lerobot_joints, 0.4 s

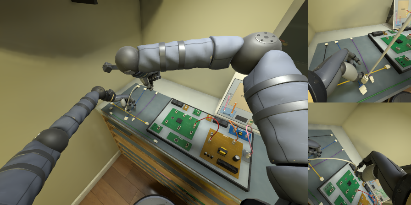R joints 107 13 -98 97 65 -104 95, 552 -43 299, 4 -25 -97, 94 -33 12, 1, tips 16 36 125, 16 59 127, 6 45 63, -10 43 56, -22 42 51. L joints 58 18 -52 44 99 -65 -25, 639 75 62, -39 -44 -81, -75 66 0, 14, tips 15 -26 125, 15 -67 125, 6 -44 74, -10 -40 66, -22 -39 60. Torso joints 792. Base. Camera 130 -9 625, 70 -8 -71, -11 -99 0
{"right_j1.pos": 107.1, "right_j2.pos": 12.6, "right_j3.pos": -98.1, "right_j4.pos": 97.2, "right_j5.pos": 64.9, "right_j6.pos": -103.8, "right_j7.pos": 95.4, "right_grip.pos": 1, "right_thumb_x.pos": 15.9, "right_thumb_y.pos": 35.9, "right_thumb_z.pos": 124.6, "right_index_x.pos": 16.1, "right_index_y.pos": 58.8, "right_index_z.pos": 126.6, "right_middle_x.pos": 6.4, "right_middle_y.pos": 45.2, "right_middle_z.pos": 62.7, "right_ring_x.pos": -9.9, "right_ring_y.pos": 43.0, "right_ring_z.pos": 56.0, "right_little_x.pos": -21.9, "right_little_y.pos": 41.8, "right_little_z.pos": 50.7, "left_j1.pos": 57.6, "left_j2.pos": 18.5, "left_j3.pos": -51.8, "left_j4.pos": 44.1, "left_j5.pos": 98.7, "left_j6.pos": -65.4, "left_j7.pos": -25.4, "left_grip.pos": 15, "left_thumb_x.pos": 15.0, "left_thumb_y.pos": -26.3, "left_thumb_z.pos": 124.6, "left_index_x.pos": 15.1, "left_index_y.pos": -67.3, "left_index_z.pos": 125.3, "left_middle_x.pos": 6.3, "left_middle_y.pos": -43.8, "left_middle_z.pos": 74.2, "left_ring_x.pos": -10.1, "left_ring_y.pos": -40.0, "left_ring_z.pos": 66.3, "left_little_x.pos": -21.7, "left_little_y.pos": -38.9, "left_little_z.pos": 59.7, "t1.pos": 792.2, "forward.pos": 0.0, "left.pos": 0.0, "turn_left.pos": 0.0}

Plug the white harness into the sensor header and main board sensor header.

{"right_j1.pos": 110.8, "right_j2.pos": 13.7, "right_j3.pos": -101.7, "right_j4.pos": 98.8, "right_j5.pos": 73.9, "right_j6.pos": -101.8, "right_j7.pos": 112.1, "right_grip.pos": 0, "right_thumb_x.pos": 16.4, "right_thumb_y.pos": 46.3, "right_thumb_z.pos": 121.5, "right_index_x.pos": 17.7, "right_index_y.pos": 46.8, "right_index_z.pos": 122.6, "right_middle_x.pos": 6.3, "right_middle_y.pos": 44.4, "right_middle_z.pos": 63.5, "right_ring_x.pos": -10.4, "right_ring_y.pos": 42.6, "right_ring_z.pos": 55.6, "right_little_x.pos": -21.2, "right_little_y.pos": 41.0, "right_little_z.pos": 51.5, "left_j1.pos": 57.5, "left_j2.pos": 18.4, "left_j3.pos": -51.8, "left_j4.pos": 44.1, "left_j5.pos": 98.7, "left_j6.pos": -65.3, "left_j7.pos": -25.5, "left_grip.pos": 14, "left_thumb_x.pos": 15.1, "left_thumb_y.pos": -26.9, "left_thumb_z.pos": 124.4, "left_index_x.pos": 15.0, "left_index_y.pos": -67.3, "left_index_z.pos": 125.3, "left_middle_x.pos": 6.5, "left_middle_y.pos": -44.0, "left_middle_z.pos": 73.5, "left_ring_x.pos": -10.1, "left_ring_y.pos": -40.0, "left_ring_z.pos": 66.3, "left_little_x.pos": -21.5, "left_little_y.pos": -38.8, "left_little_z.pos": 60.2, "t1.pos": 793.0, "forward.pos": 0.0, "left.pos": 0.0, "turn_left.pos": 0.0}
